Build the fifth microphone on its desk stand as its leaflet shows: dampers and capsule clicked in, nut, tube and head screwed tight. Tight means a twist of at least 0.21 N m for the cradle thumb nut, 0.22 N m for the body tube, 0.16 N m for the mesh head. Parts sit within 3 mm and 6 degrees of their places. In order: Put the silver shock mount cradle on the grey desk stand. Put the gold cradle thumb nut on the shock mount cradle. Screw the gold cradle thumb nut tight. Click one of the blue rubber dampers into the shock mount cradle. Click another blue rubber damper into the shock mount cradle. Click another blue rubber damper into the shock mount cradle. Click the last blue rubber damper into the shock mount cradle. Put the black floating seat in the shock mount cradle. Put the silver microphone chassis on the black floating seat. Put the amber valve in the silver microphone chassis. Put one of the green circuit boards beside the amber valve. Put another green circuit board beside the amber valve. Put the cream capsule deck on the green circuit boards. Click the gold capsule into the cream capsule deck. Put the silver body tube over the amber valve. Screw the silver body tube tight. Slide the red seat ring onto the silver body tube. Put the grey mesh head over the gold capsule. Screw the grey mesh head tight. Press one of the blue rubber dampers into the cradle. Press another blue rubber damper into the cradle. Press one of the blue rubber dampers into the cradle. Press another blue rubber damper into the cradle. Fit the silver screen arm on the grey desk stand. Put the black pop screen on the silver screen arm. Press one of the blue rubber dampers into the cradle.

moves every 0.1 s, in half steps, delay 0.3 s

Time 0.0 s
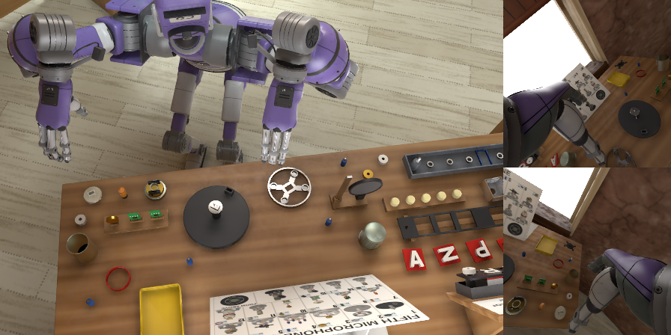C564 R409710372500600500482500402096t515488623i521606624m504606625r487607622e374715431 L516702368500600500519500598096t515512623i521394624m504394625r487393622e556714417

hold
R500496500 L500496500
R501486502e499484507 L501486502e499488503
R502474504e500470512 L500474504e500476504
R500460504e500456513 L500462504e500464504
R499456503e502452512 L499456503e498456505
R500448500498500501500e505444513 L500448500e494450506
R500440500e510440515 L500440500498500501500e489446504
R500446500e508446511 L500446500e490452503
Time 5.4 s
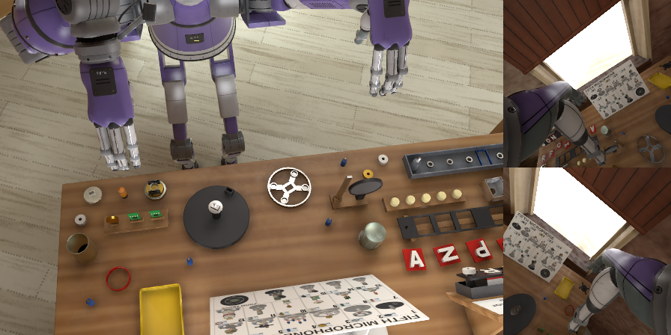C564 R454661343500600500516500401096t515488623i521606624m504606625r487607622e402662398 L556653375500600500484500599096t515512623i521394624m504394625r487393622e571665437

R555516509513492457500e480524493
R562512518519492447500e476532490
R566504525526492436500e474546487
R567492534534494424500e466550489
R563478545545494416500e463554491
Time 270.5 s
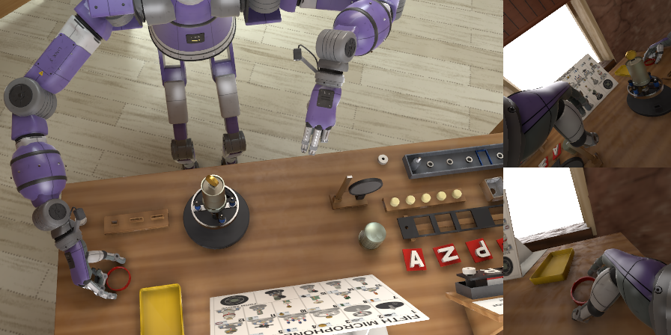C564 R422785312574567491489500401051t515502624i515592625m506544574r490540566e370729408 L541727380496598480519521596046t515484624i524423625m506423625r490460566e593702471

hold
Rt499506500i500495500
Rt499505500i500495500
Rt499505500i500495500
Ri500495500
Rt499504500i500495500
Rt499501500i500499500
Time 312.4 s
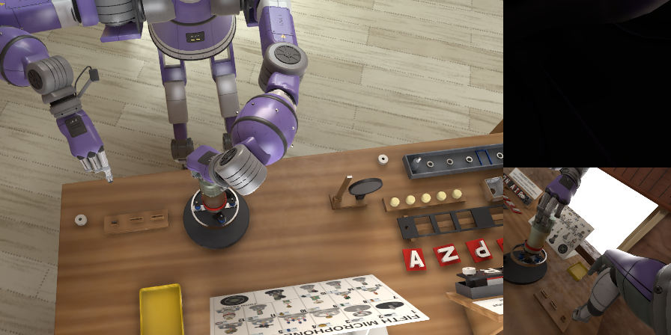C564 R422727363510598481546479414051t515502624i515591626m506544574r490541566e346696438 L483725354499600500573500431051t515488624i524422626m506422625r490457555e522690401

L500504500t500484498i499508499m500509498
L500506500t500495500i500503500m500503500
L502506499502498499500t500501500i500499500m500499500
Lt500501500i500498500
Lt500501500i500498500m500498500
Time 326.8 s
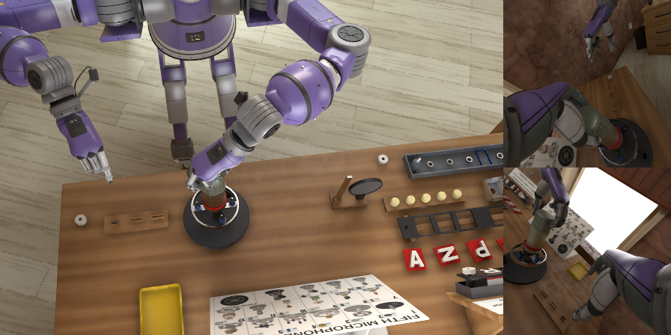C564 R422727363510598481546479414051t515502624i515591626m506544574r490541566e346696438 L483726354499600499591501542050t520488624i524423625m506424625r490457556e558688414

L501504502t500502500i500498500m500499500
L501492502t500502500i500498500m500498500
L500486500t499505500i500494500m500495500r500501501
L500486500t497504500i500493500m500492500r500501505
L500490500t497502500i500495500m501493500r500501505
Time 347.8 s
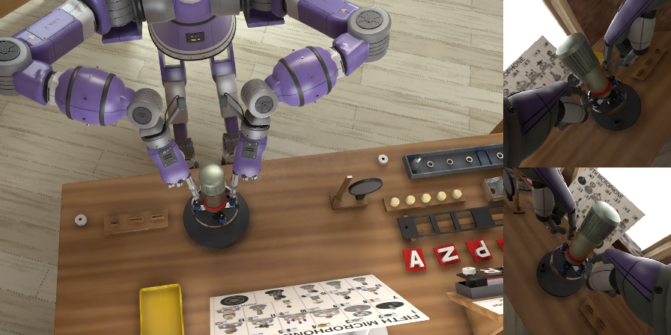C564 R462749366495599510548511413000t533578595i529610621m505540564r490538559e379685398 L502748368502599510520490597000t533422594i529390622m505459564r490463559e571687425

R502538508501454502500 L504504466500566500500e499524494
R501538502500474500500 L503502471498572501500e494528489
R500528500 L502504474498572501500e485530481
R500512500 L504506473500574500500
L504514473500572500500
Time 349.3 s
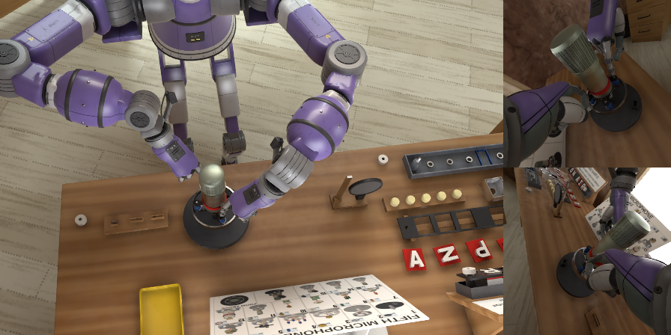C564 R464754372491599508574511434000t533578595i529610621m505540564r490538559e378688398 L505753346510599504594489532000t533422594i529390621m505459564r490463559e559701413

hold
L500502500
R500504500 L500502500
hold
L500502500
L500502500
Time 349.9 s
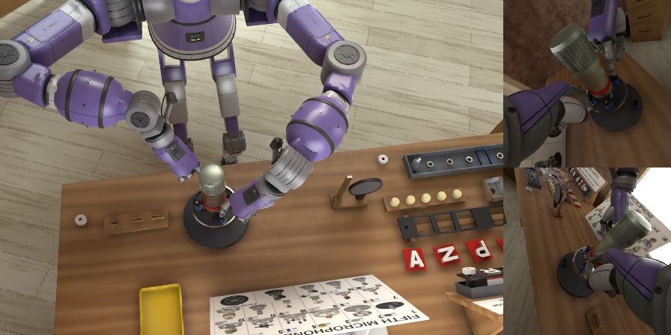C564 R465754372492599508574511434000t533578595i529610621m505540564r490538559e378688398 L505754345510599504594489532000t533422594i529390621m505459564r490463559e558701413

L500502500
Ri500499500
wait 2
R495476498500502500500 L504476503
R485448497497504499500 L509450509499494503500
R450430488492510493500 L535434531495474507500
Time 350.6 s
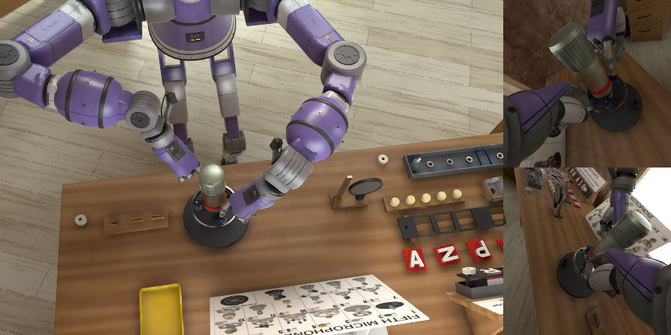C564 R465754372492599507574511434000t533578595i529610621m505540564r490538559e377688398 L504754346510599504594489532000t533422594i529390621m505459564r490463559e558701413

R413432483487520489500e415494574 L561440558493452513500e600470587
R389436481482528485500e397510599 L579446573491438516500e612470617
R383444482479530482500e405528609 L575456575489434517500
R380450477480530484500e414538613 L574462573486432517500
R383454477481528485500e435542606 L572466574485432515500
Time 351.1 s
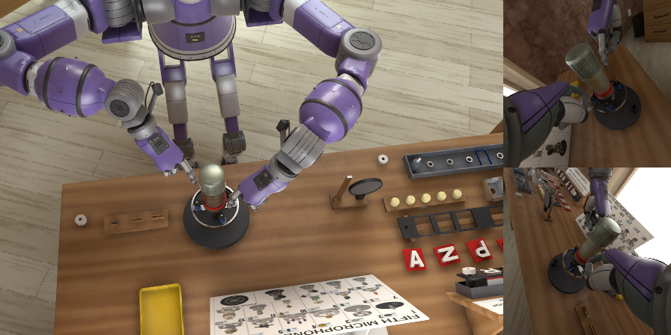C564 R455743370497600503569504428000t533578595i529609621m505540564r490538559e367686407 L511743351505600502587495549000t533422594i529390621m505459564r490463559e570696422

R404460482484520491500e457532585 L573464576483434511500
R429470486489512497500 L573464576484438509500
R460484490495506498500 L564468563488452507500
L548478547493468504500
L527488524
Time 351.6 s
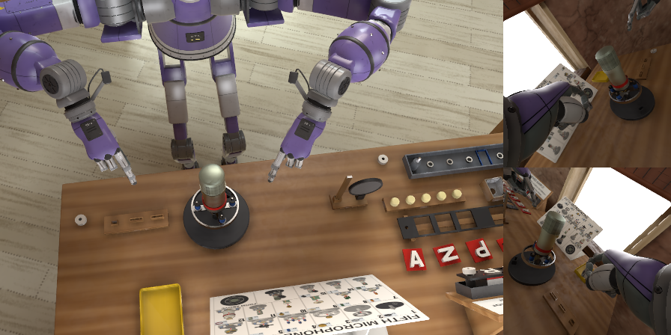C564 R427730364510598484549482415000t533578595i529609621m505540564r490538559e348694434 L530733370495599487544514589000t533422594i529390621m505459564r490463559e590694456

hold
L500500500502500499500
hold
hold
hold
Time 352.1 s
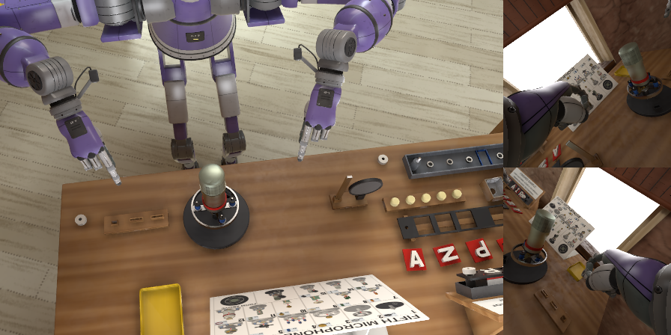C564 R422728363510598482547479414000t533578595i529609621m505540564r490538559e346696437 L541727380496598479520521596000t533422594i529390621m505459564r490463559e593696473

Lt500506508i498501501m501500501
Lt497528524i493502502m501500503r500499501
Lt491556531i489504502m501498507r500499503
Lt485577521i490504502m501499507r500499504
Lt487558507i493503501m500499505r500499504
Lt490537497m500498504r500498504
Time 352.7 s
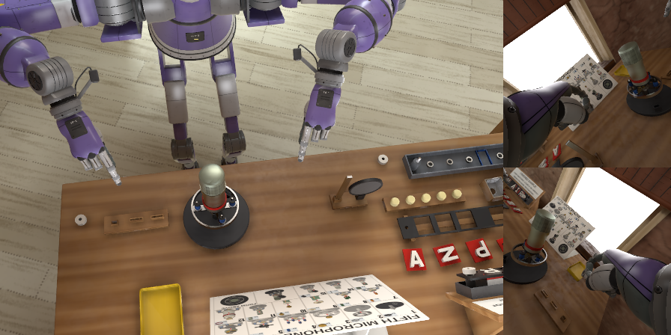C564 R422728363510598482547479414000t533578595i529609621m505540564r490538559e346696437 L540727380496598480520521596000t533430604i527390622m506459565r490462559e593696473

Lt495517496
hold
hold
hold
hold
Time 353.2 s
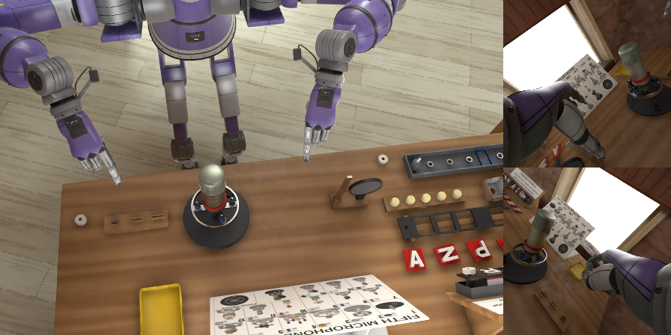C564 R422728363510598482547479414000t533578595i529609621m505540564r490538559e346696437 L540727380496598480520521596070t515510624i515394624m506457574r490460566e593696473

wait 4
L528506485507494512500t500497501i500508502
L556512469513488527500t500492502i500514502
L577520458520482546500t500489501i500516501
L583524455523478558500t500488501i500512500
L584528454522476565500t500490500i500511500
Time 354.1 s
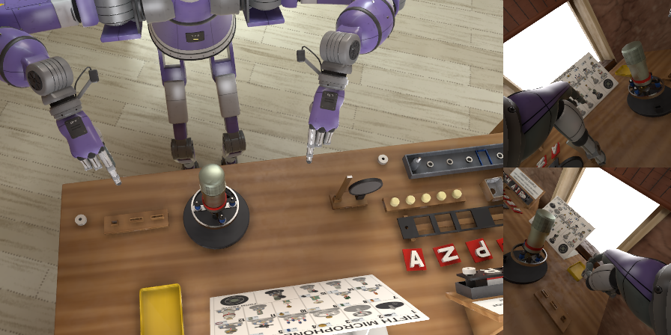C564 R422728363510598482547479414000t533578595i529609621m505540564r490538559e346696437 L544728379491598482516519597068t515511623i515399625m506456574r490460566e593696473

L581532456517476564500t500490500i500512500
L570538462512480555500t500490500i500512500
L555540472506484540500t500490500i500512500
L530526484503490521500t500490500i500512500
Lt500491500i500506500
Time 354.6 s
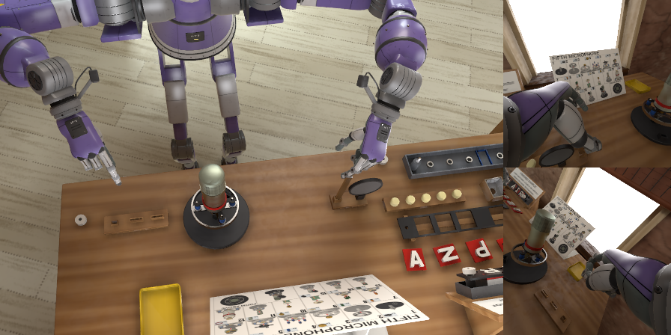C564 R422728363510598482547479414000t533578595i529609621m505540564r490538559e346696437 L563734368444583493492503600040t515494625i515421626m506456574r490460566e593699470

L500500500t500491500i500506500
Lt500489500
Lt500498499i500504499
Lt501488497i502513496m500500498r500500498
Lt500496500i499500500m500500501r499500500
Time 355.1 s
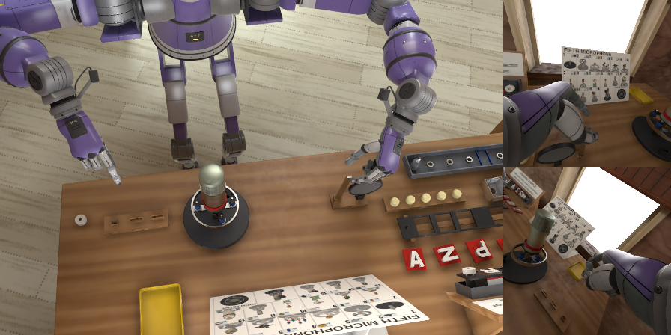C564 R422728363510598482547479414000t533578595i529609621m505540564r490538559e346696437 L568739365434574491486500599017t515478625i516435626m506456574r490460566e593701468

Lt500491499i500506499m500500499
Lt501485495i502512495m500500497r500500498
Lt499500500i500498500m500500501r500500501
Re500512496 L500504500t499506502i498490503m500500502e503514501
L500520500i498488504m500500502r500500502
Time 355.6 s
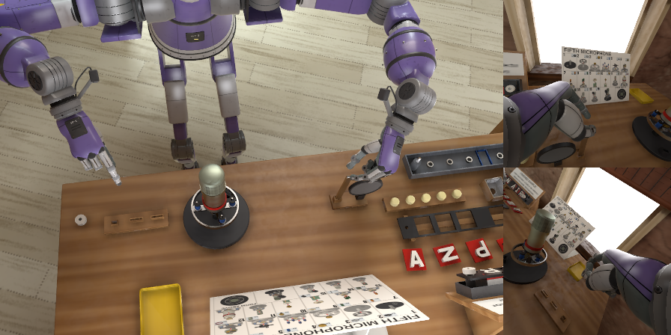C564 R422728363510598482547479414000t533578595i529609621m505540564r490538559e346696437 L568739365434575491486500599000t516465623i517445623m506456573r490460565e593701468

L498538501
L500536500498500501500
L498534501
L500518500
hold
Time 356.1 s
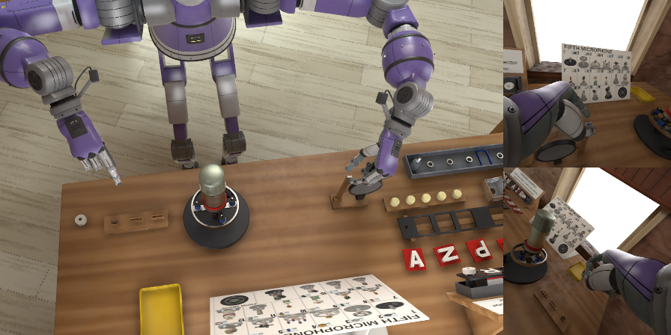C564 R422727363510598482547479414000t533578595i529609621m505540564r490538559e346697437 L568743365434575491486500599009t515471624i515436626m506456574r490460566e593703468

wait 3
Lt500494500i500506500
hold
Lt500494500i500506500
Lt500495500i501507500
Lt500495500i501506500
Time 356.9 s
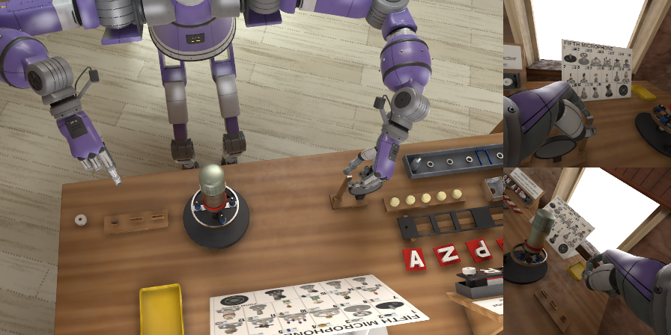C564 R422728363510598482547479414000t533578595i529609621m505540564r490538559e346697437 L568747365434574490486500599006t515468625i515439626m506456574r490460566e593704467

Lt500495500i501506499
L500494500t500497499i501506498
L500482500t501491496i502510496m500500498r500500498
L500468500t502486494i503515494m500500497r500500497
L498458501t502484494i503515494m500500497
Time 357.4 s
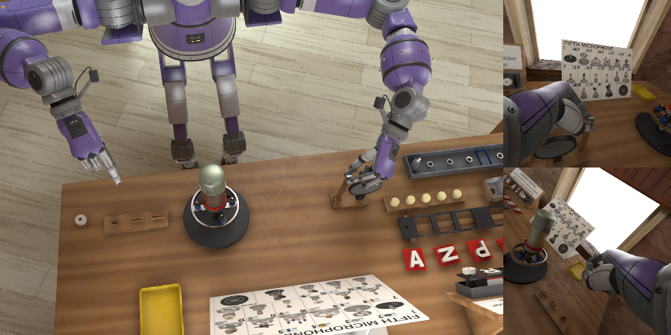C564 R422728363510598482547479414000t533578595i529609621m505540564r490538559e346697437 L568747365434574490486500599000t515463625i516445626m506456574r490460566e593704467

L482446501500504500500i502515494m500500497r500500497
L454440503500512500500m500500497r500500497
L420448503500520500500t503486495m500500497
L393468504500526500500m500500497r500500497
L379488504501530502500e493490463
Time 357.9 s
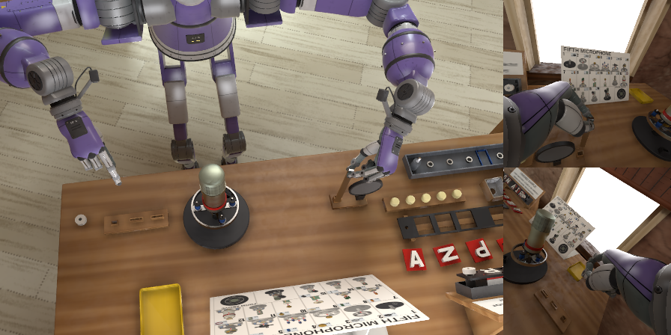C564 R422728363510598482547479414000t533578595i529609621m505540564r490538559e346697437 L566738365434574491487500599000t514462624i519447626m506456571r490460563e593703468

L376500506501532502500t504486495m500500497r500499497
L375504505500534500500
L374508507500534500500m500500497r500499498
L371506506500536500500e477498433
L371506506501534502500e470498425
